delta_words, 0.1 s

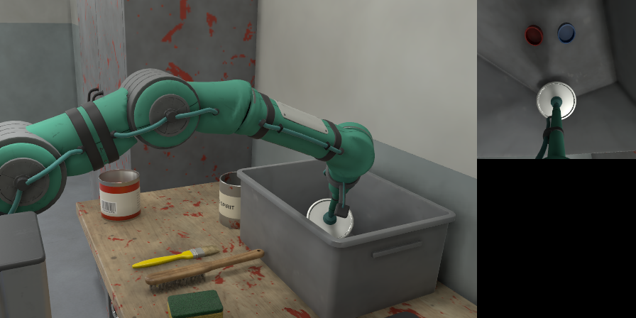R 233 495 1054, 6 77 64, -100 7 1, 0. Camera 1468, 1 31 95, 100 -3 0

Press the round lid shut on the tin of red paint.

R left 5 up 40 near 7 tipnear 1 cw 1 tipright 3
